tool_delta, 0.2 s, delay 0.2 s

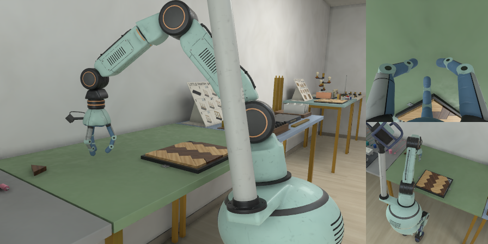R -298 280 1014, 1 100 1, 32 -2 95, 45, tips 0 -31 147, 26 15 146, -27 16 147. Base. Camera 1130, 0 17 99, 100 -2 0

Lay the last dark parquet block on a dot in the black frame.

R581404501501501549501t500500500i500500500m500500500 B500500500
